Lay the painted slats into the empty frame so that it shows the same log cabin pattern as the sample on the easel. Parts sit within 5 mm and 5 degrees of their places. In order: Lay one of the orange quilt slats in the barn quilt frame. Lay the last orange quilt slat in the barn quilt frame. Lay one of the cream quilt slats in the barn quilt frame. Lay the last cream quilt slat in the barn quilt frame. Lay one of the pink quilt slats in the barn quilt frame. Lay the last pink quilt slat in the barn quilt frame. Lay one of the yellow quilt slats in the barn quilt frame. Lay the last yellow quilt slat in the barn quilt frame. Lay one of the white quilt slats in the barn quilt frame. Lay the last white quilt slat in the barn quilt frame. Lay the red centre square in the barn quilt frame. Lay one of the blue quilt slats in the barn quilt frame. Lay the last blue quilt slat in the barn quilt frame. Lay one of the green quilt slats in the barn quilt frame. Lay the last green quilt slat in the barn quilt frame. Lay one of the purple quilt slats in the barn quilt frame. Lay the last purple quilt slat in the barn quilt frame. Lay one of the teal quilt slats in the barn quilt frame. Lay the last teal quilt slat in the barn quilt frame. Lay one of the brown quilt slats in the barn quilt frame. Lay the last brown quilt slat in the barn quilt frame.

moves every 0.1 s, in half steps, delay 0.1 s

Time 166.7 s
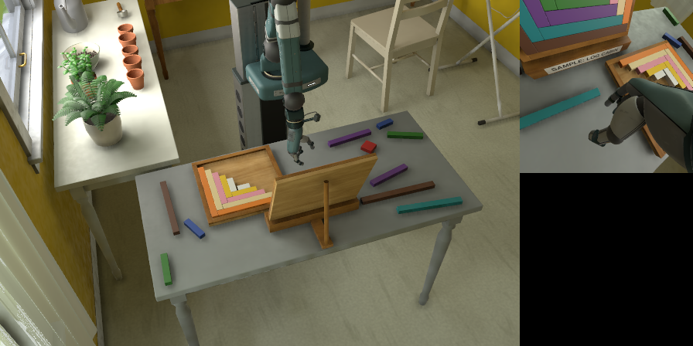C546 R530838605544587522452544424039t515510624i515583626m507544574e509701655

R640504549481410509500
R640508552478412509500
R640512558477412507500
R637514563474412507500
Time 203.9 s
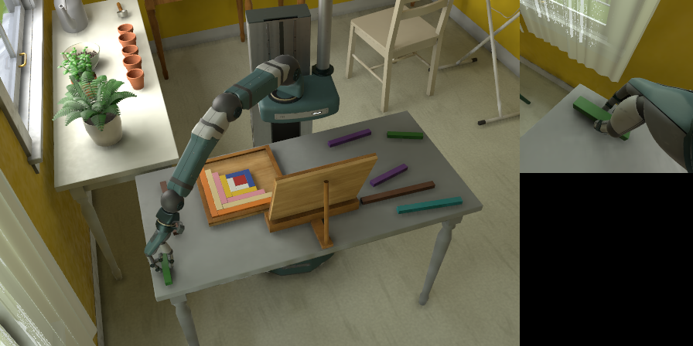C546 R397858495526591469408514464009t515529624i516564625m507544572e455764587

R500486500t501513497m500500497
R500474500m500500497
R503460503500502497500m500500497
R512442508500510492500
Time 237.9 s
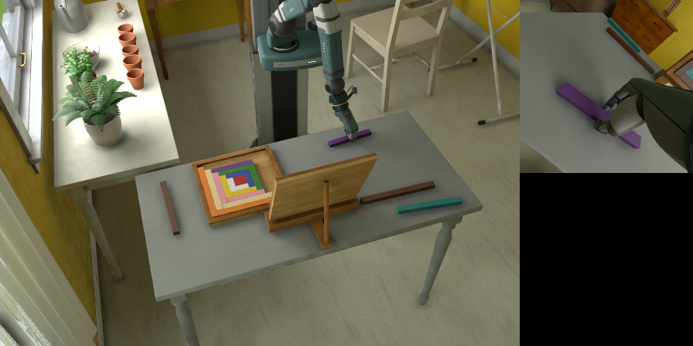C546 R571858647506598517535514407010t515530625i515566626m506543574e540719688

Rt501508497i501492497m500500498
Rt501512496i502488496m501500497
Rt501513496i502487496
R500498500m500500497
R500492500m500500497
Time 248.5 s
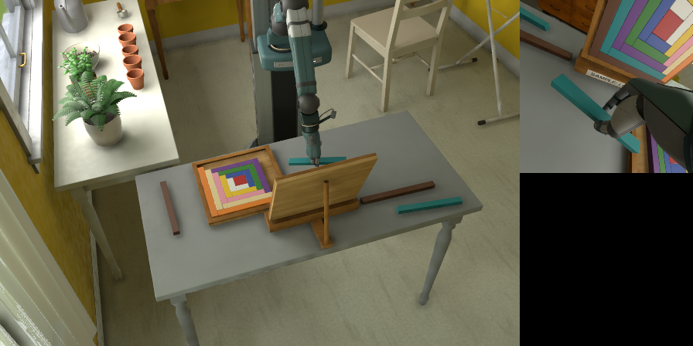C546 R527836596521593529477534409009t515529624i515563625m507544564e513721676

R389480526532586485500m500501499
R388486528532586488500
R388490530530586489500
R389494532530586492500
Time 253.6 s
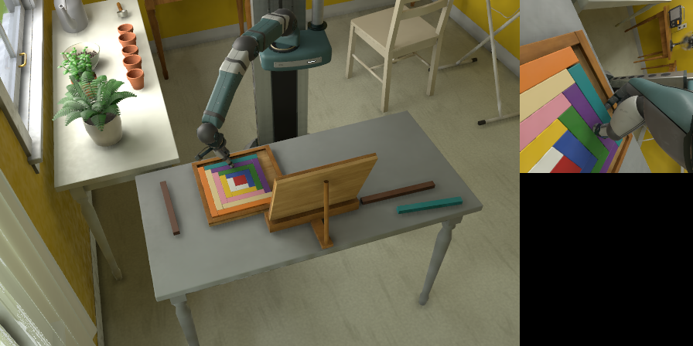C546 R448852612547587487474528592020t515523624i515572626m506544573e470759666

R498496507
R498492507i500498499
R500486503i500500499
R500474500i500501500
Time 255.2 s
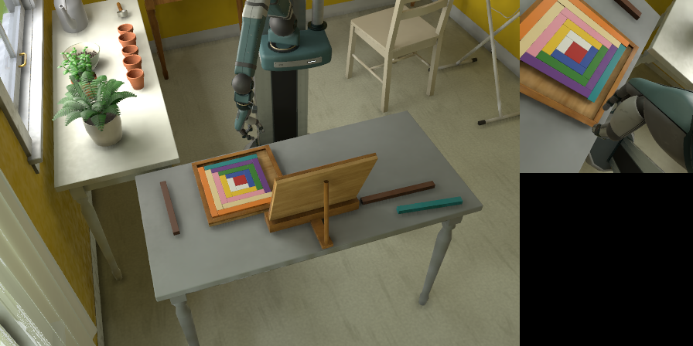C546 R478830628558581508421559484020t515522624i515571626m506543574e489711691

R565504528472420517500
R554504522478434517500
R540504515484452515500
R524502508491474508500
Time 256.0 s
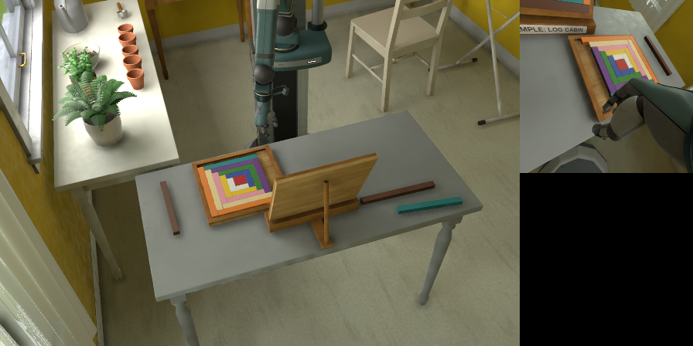C546 R491832635536591519442538428020t515522624i515571626m506543574e498703699

B506500507
B517500519
B530501531
R502504496 B541501539
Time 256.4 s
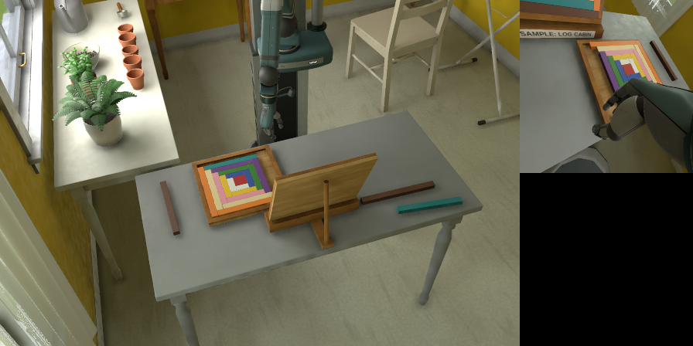C546 R501832627535591522447538424020t515522624i515571626m506543574e503703692

B550501547
R501500499 B556502557
B561503566
R503500500 B563503568
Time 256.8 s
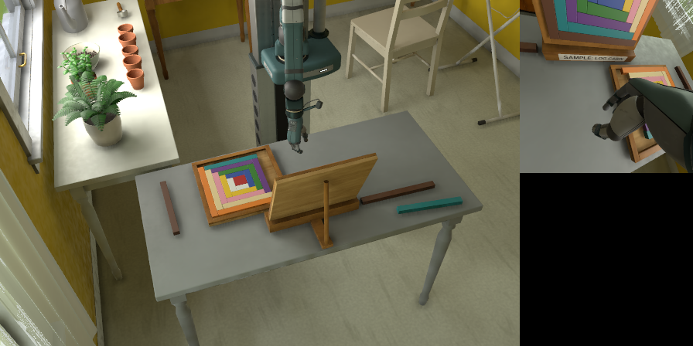C546 R525832607531591527459538417020t515522624i515571626m506543574e514703675

B562503567
B558503565
B552502559
B544502549
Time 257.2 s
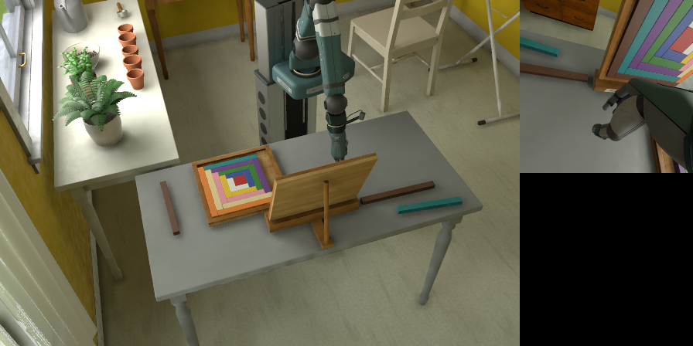C546 R561832588525591533476539411020t515522624i515571626m506543574e537703652

B534501539
R499498501 B522501525
R497498503 B510500511
R496498501
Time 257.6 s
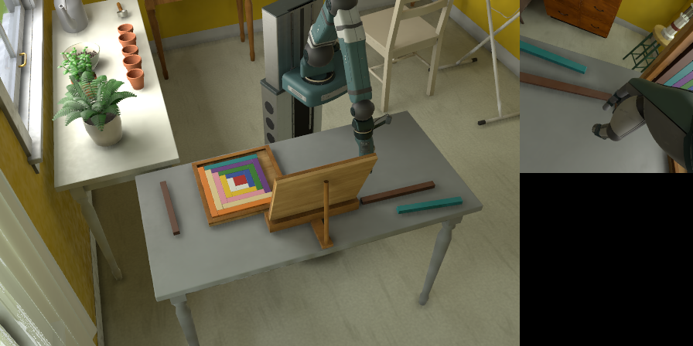C546 R579832581521591535485539409020t515522624i515571626m506543574e553703640

hold
hold
hold
hold
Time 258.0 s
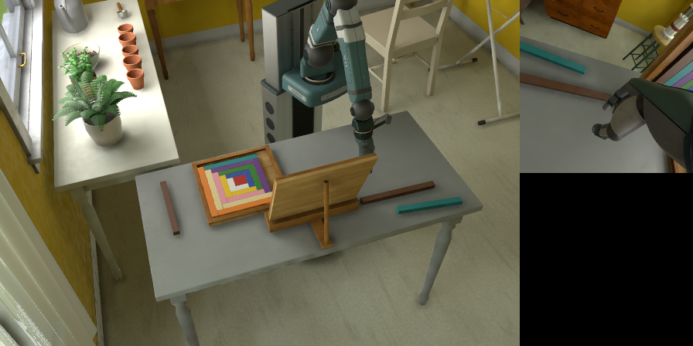C546 R579832581522591535485538409020t515522624i515571626m506543574e552703640

hold
hold
hold
hold
R523506487496496498500
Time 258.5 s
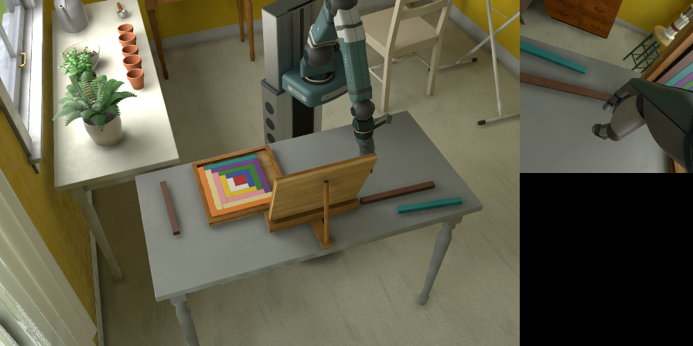C546 R579832581521591535486538409020t515522624i515571626m506543574e552703640

R551514473493490498500
R582524457489486497500
R605528444483482493500
R617532439482482492500
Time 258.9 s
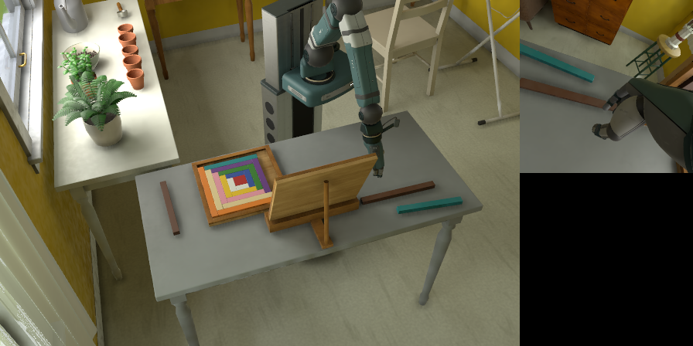C546 R593836573521593531494533406020t515522624i515571626m506543574e561710633

R618532437482484492500
R618532437484484491500
R615532440484486491500
R598528450486490491500
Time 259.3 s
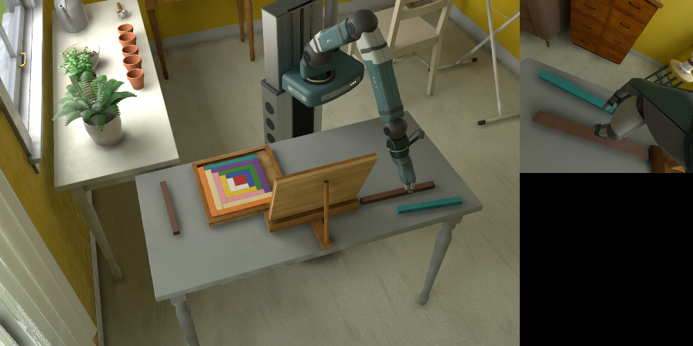C546 R615842561522595524507523403020t515522624i515571626m506543574e570719626

R572520463488494492500
R539508481492496494500
R513502494
hold
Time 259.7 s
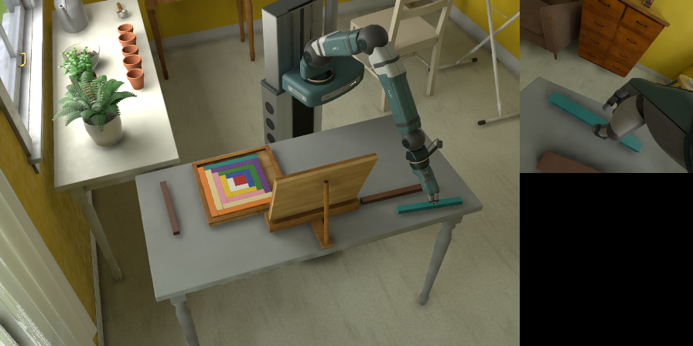C546 R631846552525595518514515402020t515522624i515571626m506543574e577729622

hold
R499510501
R499522501
R499536501
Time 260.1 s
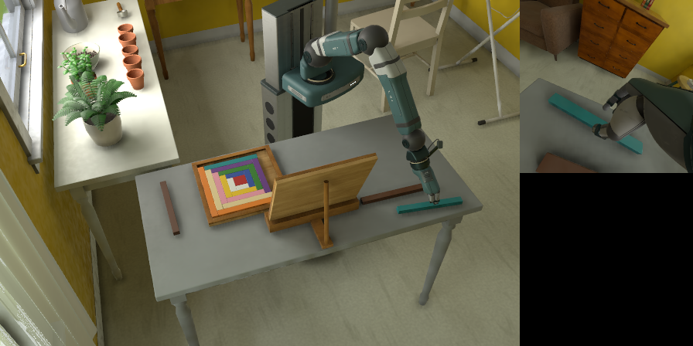C546 R631848553526595517514514402020t515522624i515571626m506543574e578730621

R497544500499498501500
R499538499
R500526500
R500514500
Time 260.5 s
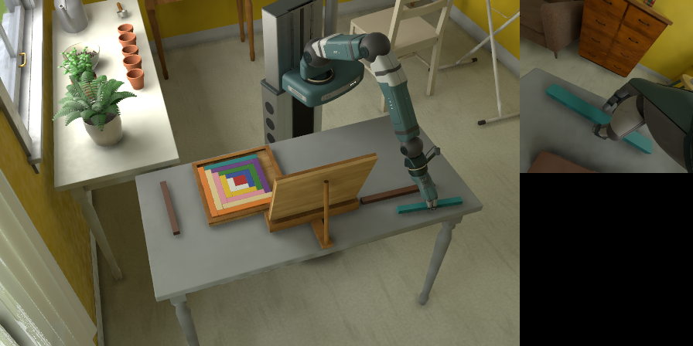C546 R631856553525595517515514402020t515522624i515571626m506543574e579735619

hold
hold
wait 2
Rt501504500i500495500
hold
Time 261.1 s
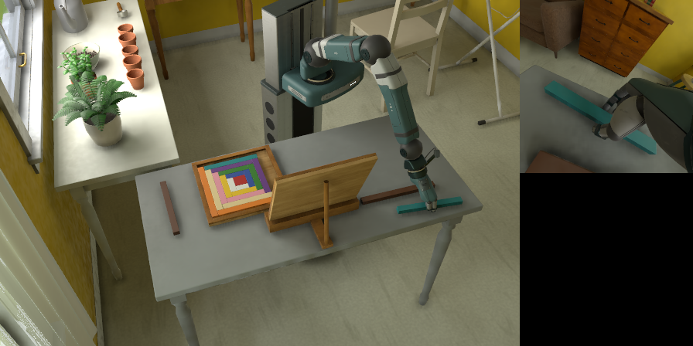C546 R631858553525595517515514402019t515522624i515571626m506543574e580736618

Ri500494500
Rt500503501i500494500
Rt500503501i500494500
Rt500504500i500494500
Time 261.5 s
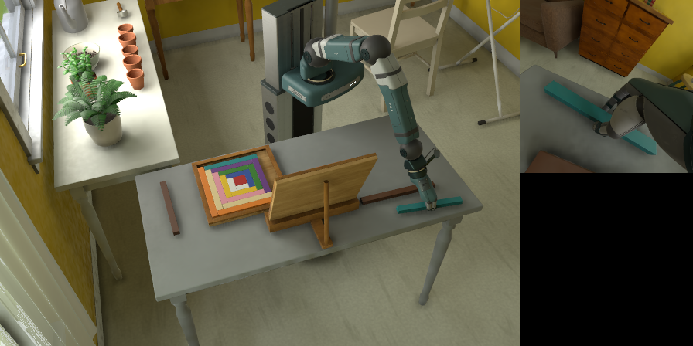C546 R631858553525595517515514402013t515526624i515564626m506543574e580736618

Rt500502499i500498499
Rt500506498i501493498m500500499
Rt501511497i502489496m500500497
Rt501514496i502486495
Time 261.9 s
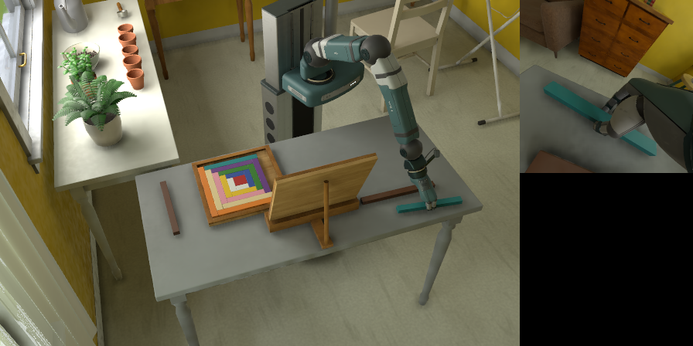C546 R631858553525595517515514402010t515527624i516562626m506543573e580736618

R500498500i502487496m500500497
R500492500m500500497
R499484501m500500497
R497472503500502500500t501513497m500500497
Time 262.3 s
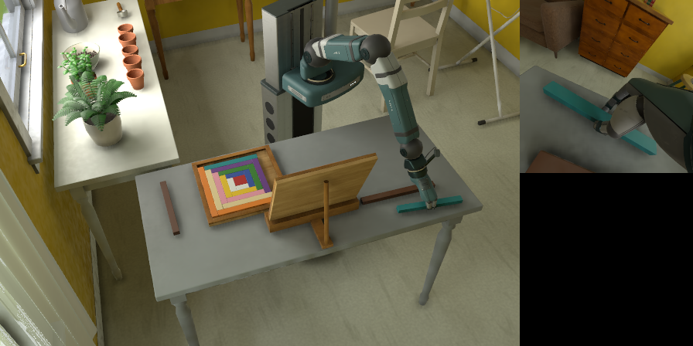C546 R631856553525595517515514402009t515528624i516562625m506543569e579735619

R491458505503504500500
R469448517507508502500m500500497
R443446532513514502500
R417450548518518505500
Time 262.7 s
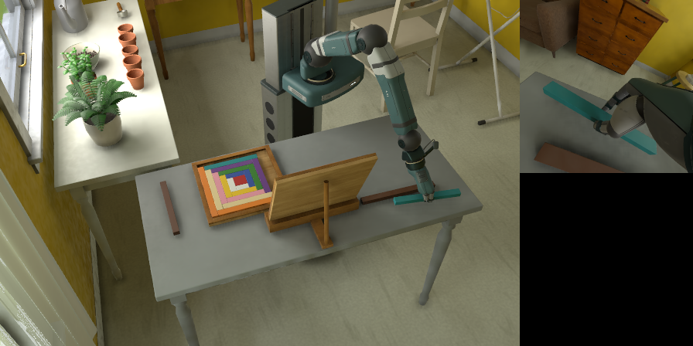C546 R626847555526595519510517402009t515529624i516562626m506544567e577728622

R397460559521518508500m500500497
R387470560522512513500
R382476557522502518500
R380480551523488523500m500501499
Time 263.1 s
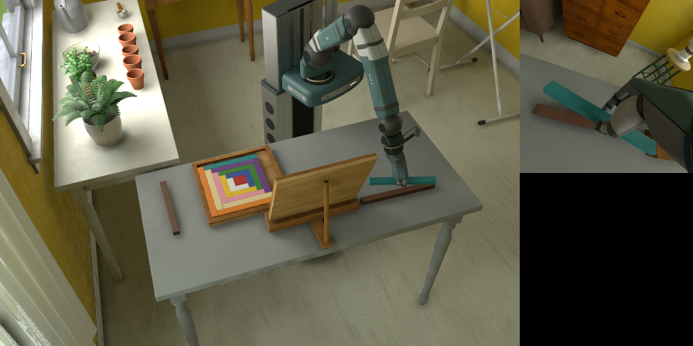C546 R600838570520593532497533406009t515529624i516562626m506544563e563712631

R378486547524476524500
R376490541524460524500
R375494537526446523500
R373498532527436519500
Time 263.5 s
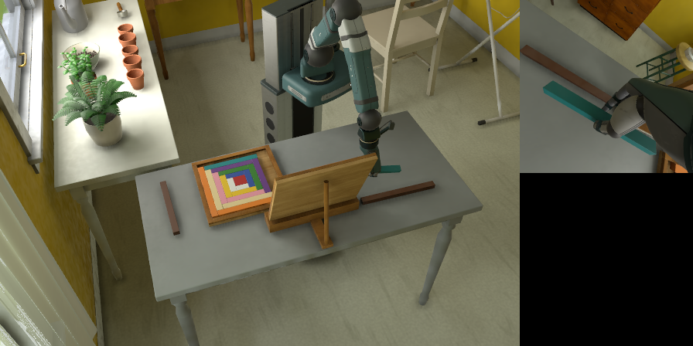C546 R572836580493587549515549414010t515529624i516562626m506545563e553708633

R372500531529426512500
R372502531531420505500
R372504528533418498500
R372506528530418489500
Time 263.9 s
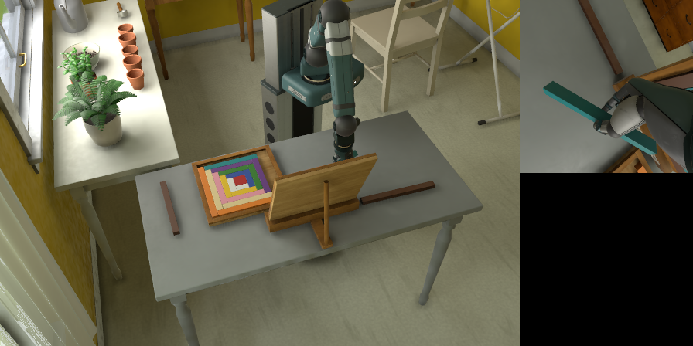C546 R547836586462576553549565442010t515529624i516562626m506545563e546709630

R372508528529422482500
R372508528528428475500
R374508527527434468500
R372510525523444463500
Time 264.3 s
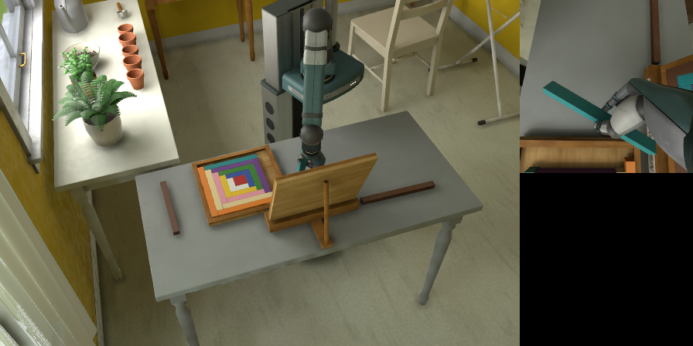C546 R512837593447575540581558499010t515529624i516562626m506545563e527715624

R378510523518454460500
R400508520513466464500
R428506513507478472500
R466504504504488486500
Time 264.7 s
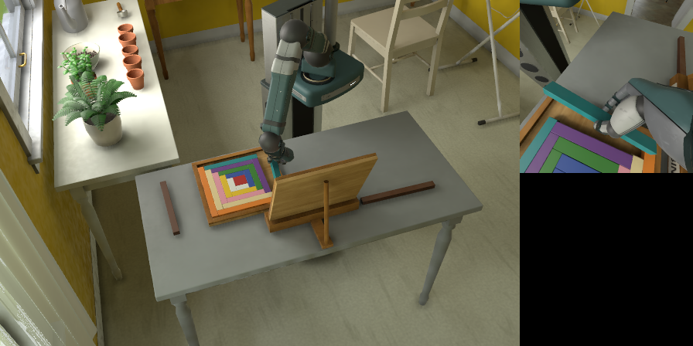C546 R491839597457583536590536525010t515529624i516562626m506545563e514721623

R493502498502496496500
hold
R506500497
hold
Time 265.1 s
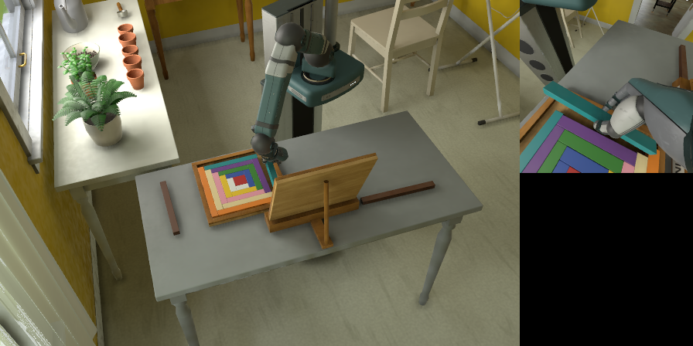C546 R488840597460584535591532528010t515529624i516562626m506545563e510723622

hold
R504512499
R506524497
R504536499499500501500
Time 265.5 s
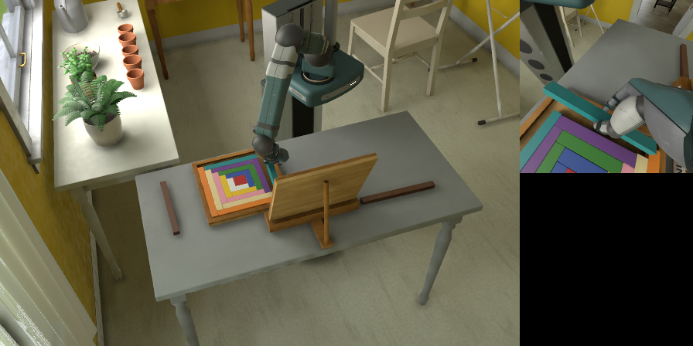C546 R489842597459584535590532529010t515529624i516562626m506545563e510724621

R501542499
R499540499500500500500
R496534498
R496520498
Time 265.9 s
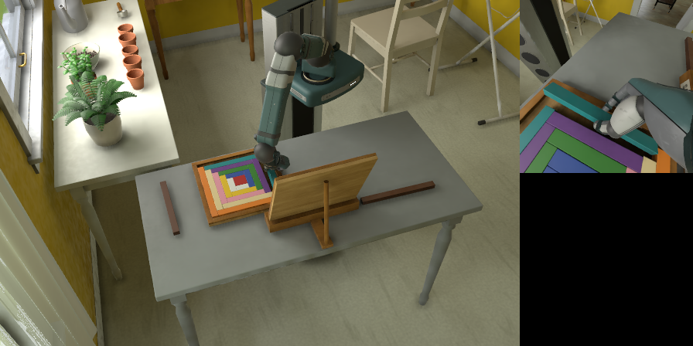C546 R489850597459584535590532528010t515529624i516562626m506545563e509729618

R499508499
hold
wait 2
R500498500t501506499i501493498
R500496500501502501500t501500500i500499500
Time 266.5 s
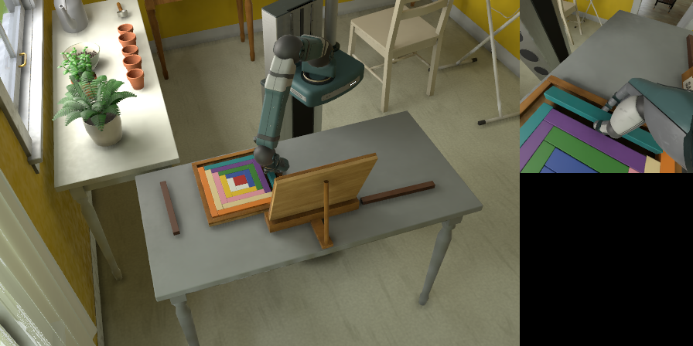C546 R489852596459584535590532528010t515529624i516562626m506545563e508731617

R500496500501504501500t500498500i500502500
R499496499t500496500i500504500
R495498497500502500500t500494500i500508500m500500502
R489502497m500497504
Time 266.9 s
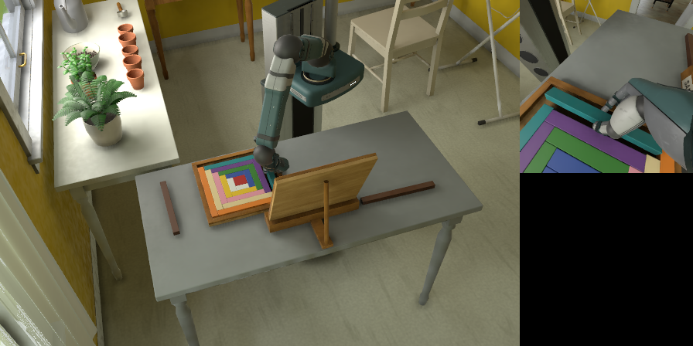C546 R488851596459584536591533527014t516525624i516565626m506545563e508731617

R483508496499500499500t500498500m500498507
R483510496i500501500m500499507
R488506495499500499500m500501506
R490502495m500501505
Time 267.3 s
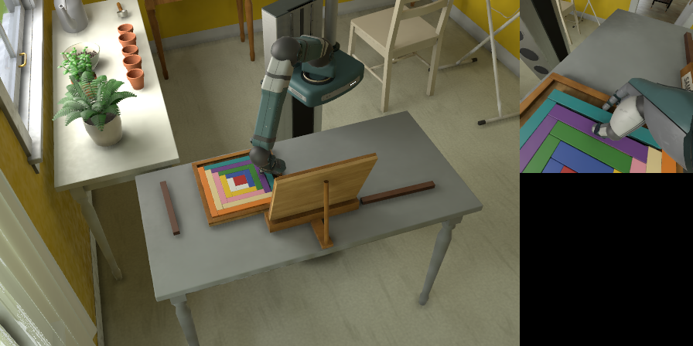C546 R485853595460584536591532526019t516522624i515571626m506542570e506733616

R493500498t499500500m500500502
Rm500501502
Ri500498499
Rt499500500
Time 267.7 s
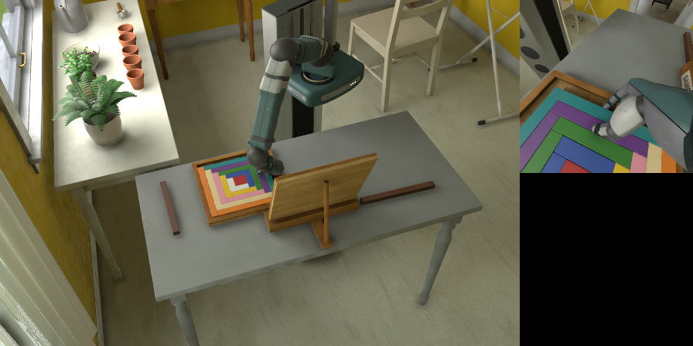C546 R484853595460585535591532526020t516523624i515572626m506543574e505733617

R501500499500498500500
R504500499i499498499
R507496502500498500500
R505492503t498500500
R501486501t499500500
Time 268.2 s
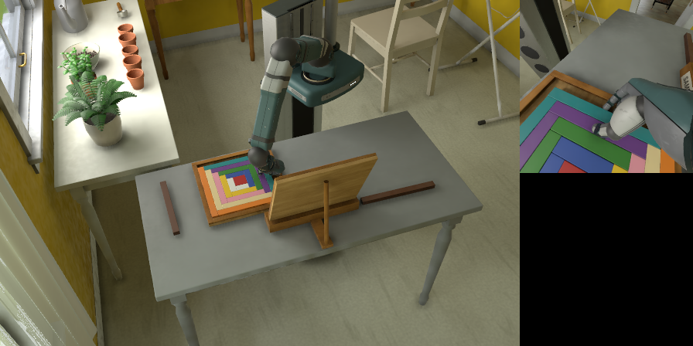C546 R485852595460585535591532527020t515522624i515571625m506544574e506732617

R497474500t500499500i500501501
R493462498500504503500t501500500
R481452493498520510500
R461450484496536520500
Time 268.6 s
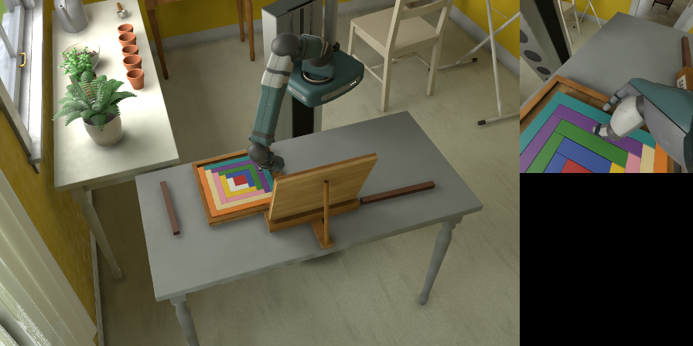C546 R484845595460584536591533524021t515522624i515572626m507544574e507727620

R436462474493556528500
R420478467491572535500
R413488465489580536500
R410494465488582535500
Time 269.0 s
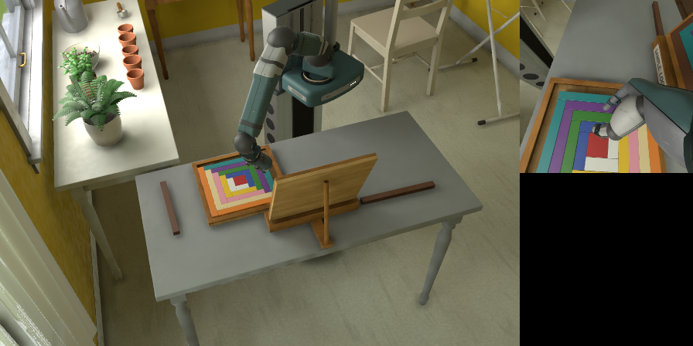C546 R469838589461577550582554480021t515522624i515572626m507544574e500728624

R409498464485584532500
R407498465484584530500
R406498466481584527500
R404500468480584526500
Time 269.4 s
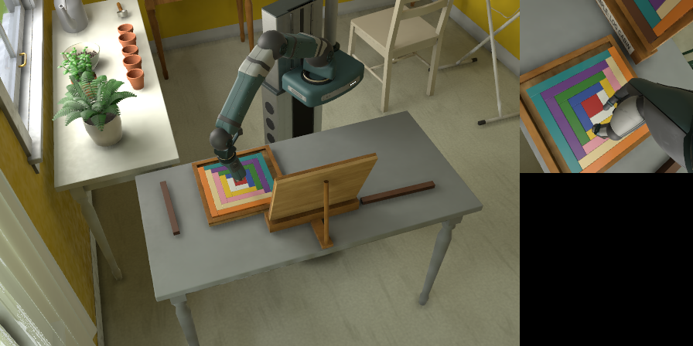C546 R449837582480576562539564433021t515522624i515572626m507544574e492733626

R403502469477584523500
R402504472475584520500
R402506475472584520500
R402510475469584517500
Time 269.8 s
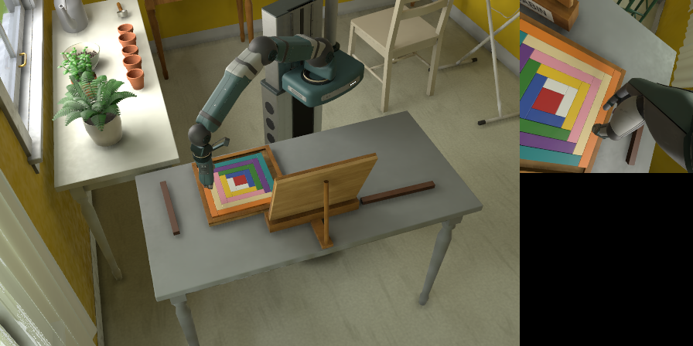C546 R429838575506585552478552418020t515522624i515572626m507544574e484740629

R402514475467582514500
R402518475462582512500
R404522476458582510500
R406526479457576509500
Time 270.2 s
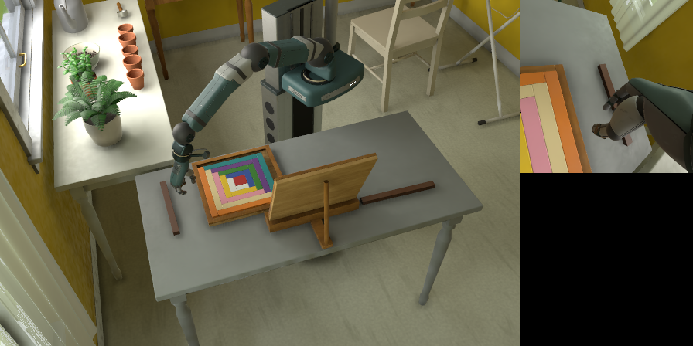C546 R410840569521595524432532434020t515522624i515572626m507544574e478746630

R423526483463562506500
R445524487471544504500
R471524494483524505500
R490530498
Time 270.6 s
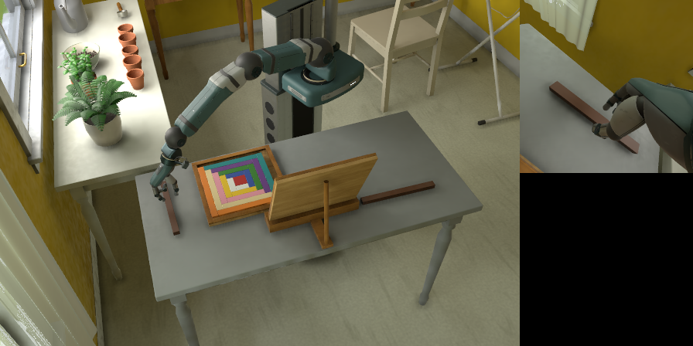C546 R393846564520597486406515469020t515522624i515572626m507544574e473757632

R499536499499500501500
R500542500
R501538501
R501528501
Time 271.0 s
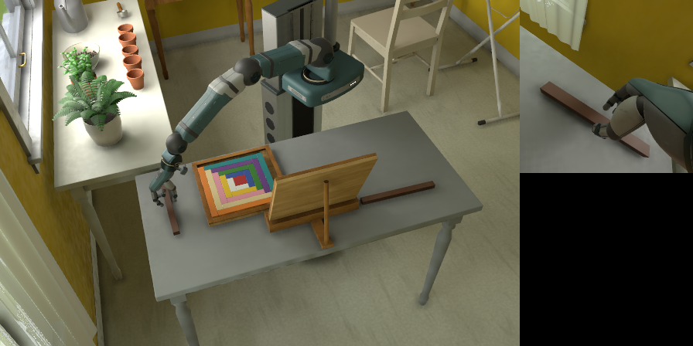C546 R392854563520597485406514470020t515522624i515572626m507544574e472763631

R500514500
hold
hold
hold
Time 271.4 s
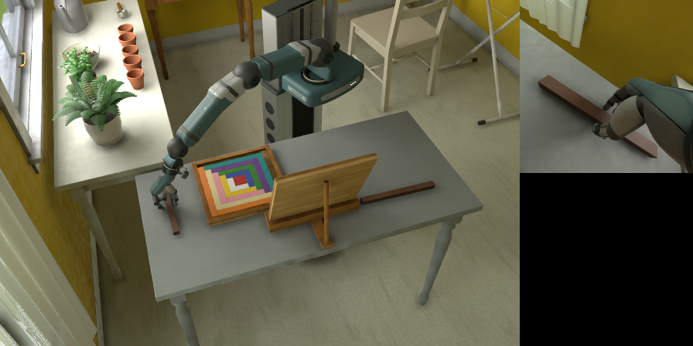C546 R392857563519597485406514470020t515522624i515572626m507544574e472764631

Rt500505500i500494500
hold
Ri500493500
Rt500504500i501493500
Rt500504500i501493500
